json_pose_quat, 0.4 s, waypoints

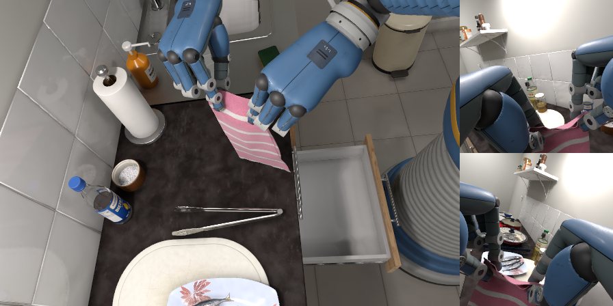R 793 49 1212, -6 44 -89, 48 80 36, 0, tips 24 51 196, 32 75 198, 11 73 101, -19 69 89. L 704 104 1211, 53 6 -85, -51 -77 -38, 0, tips 23 -52 196, 33 -74 197, 11 -72 101, -19 -69 90. Camera 645 490 1774, 18 -48 -86, -98 0 -20
{"right": {"position": [0.793, 0.049, 1.212], "rotation": [0.085, -0.232, -0.945, -0.214], "gripper": 0.000, "thumb": [0.024, 0.051, 0.196], "index": [0.032, 0.075, 0.198], "middle": [0.011, 0.073, 0.101], "ring": [-0.019, 0.069, 0.089]}, "left": {"position": [0.704, 0.104, 1.211], "rotation": [0.120, -0.907, 0.317, -0.250], "gripper": 0.000, "thumb": [0.023, -0.052, 0.196], "index": [0.033, -0.074, 0.197], "middle": [0.011, -0.072, 0.101], "ring": [-0.019, -0.069, 0.090]}}

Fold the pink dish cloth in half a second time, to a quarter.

{"right": {"position": [0.788, 0.081, 1.210], "rotation": [0.104, -0.083, -0.976, -0.174], "thumb": [0.029, 0.076, 0.188], "index": [0.037, 0.049, 0.186], "ring": [-0.019, 0.070, 0.089]}, "left": {"position": [0.684, 0.097, 1.208], "rotation": [0.135, -0.956, 0.143, -0.216], "thumb": [0.029, -0.077, 0.188], "index": [0.037, -0.049, 0.185], "ring": [-0.019, -0.069, 0.089]}}
